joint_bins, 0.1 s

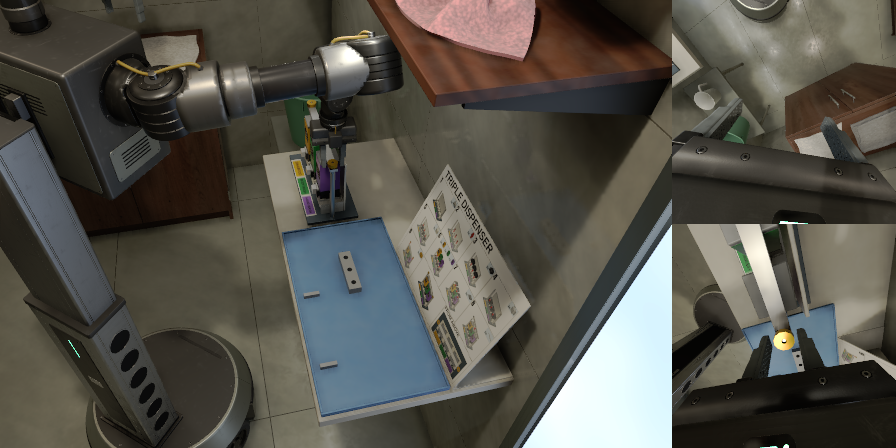R joints 99 52 -122 109 -64 -2 -73, 464 -381 1054, 0 0 -100, 61 -79 0, 36. L joints 125 37 -126 98 -73 25 146, 540 330 1261, 0 0 -100, 0 100 0, 110. Torso joints 933. Camera -493 -888 1941, 62 32 -72, 47 -88 1

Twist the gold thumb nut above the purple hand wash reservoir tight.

129 127 126 128 129 128 87 35 128 128 128 128 128 128 128 255 128
